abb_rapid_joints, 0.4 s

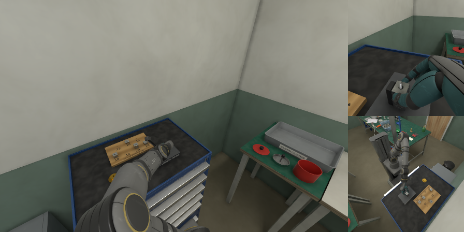R joints -72 34 -91 132 2 3 100, 486 -157 76, 70 0 -71, -1 -100 0, 11, tips 13 23 104, 13 56 105, 6 38 53. Torso joints 572. Base. Camera 12 107 606, 69 -49 -53, -58 -82 0
MoveAbsJ [-72.0,34.1,-91.0,131.8,1.6,2.6,100.1], vmax, fine, tool0;
g_MoveTo 11.2;
Set_thumb [13.1,23.0,104.1];
Set_index [12.9,55.5,105.0];
Set_middle [5.6,37.9,52.7];
Set_torso [571.5];
Set_base [0.0,0.0,0.0];

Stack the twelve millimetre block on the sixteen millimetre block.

MoveAbsJ [-71.9,34.1,-90.9,131.8,1.6,2.6,100.1], vmax, fine, tool0;
g_MoveTo 22.0;
Set_thumb [13.0,13.7,104.3];
Set_index [13.0,64.5,105.1];
Set_middle [5.6,37.4,54.7];
Set_base [0.1,-0.1,0.0];
